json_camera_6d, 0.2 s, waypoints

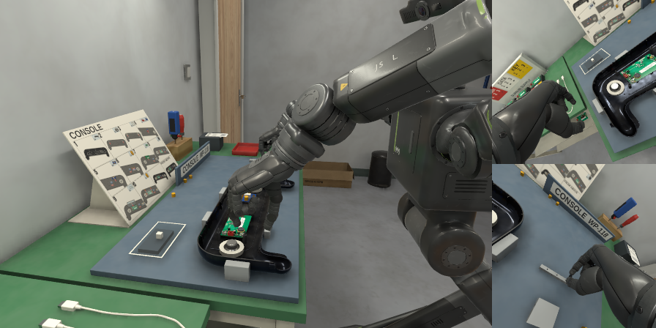R 89 -28 1206, -4 94 33, -98 -9 15, 0, tips 15 36 124, 16 56 125, 6 44 73, -10 40 65, -22 39 58. L 11 102 514, -1 95 32, 98 7 -17, 25, tips 15 -19 125, 15 -74 126, 7 -44 74, -10 -40 66, -21 -39 60. Base. Camera 428, 1 -95 -32
{"right": {"position": [0.089, -0.028, 1.206], "rotation": [-0.173, 0.317, -0.932, -0.984, -0.093, 0.151], "gripper": 0.000, "thumb": [0.015, 0.036, 0.124], "index": [0.016, 0.056, 0.125], "middle": [0.006, 0.044, 0.073], "ring": [-0.010, 0.040, 0.065], "little": [-0.022, 0.039, 0.058]}, "left": {"position": [0.011, 0.102, 0.514], "rotation": [0.178, -0.315, 0.932, 0.984, 0.067, -0.165], "gripper": 0.025, "thumb": [0.015, -0.019, 0.125], "index": [0.015, -0.074, 0.126], "middle": [0.007, -0.044, 0.074], "ring": [-0.010, -0.040, 0.066], "little": [-0.021, -0.039, 0.060]}, "base": [0.000, 0.000, 0.000]}

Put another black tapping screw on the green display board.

{"right": {"position": [0.082, -0.040, 1.159], "rotation": [-0.168, 0.317, -0.933, -0.985, -0.090, 0.147], "gripper": 0.000, "thumb": [0.016, 0.037, 0.124], "index": [0.016, 0.055, 0.125], "middle": [0.006, 0.044, 0.072], "ring": [-0.010, 0.040, 0.065], "little": [-0.021, 0.039, 0.059]}, "left": {"position": [0.011, 0.102, 0.514], "rotation": [0.178, -0.316, 0.932, 0.984, 0.067, -0.165], "gripper": 0.025, "thumb": [0.015, -0.020, 0.125], "index": [0.015, -0.075, 0.126], "middle": [0.007, -0.043, 0.074], "ring": [-0.010, -0.040, 0.065], "little": [-0.021, -0.039, 0.060]}, "base": [0.000, 0.000, 0.000]}
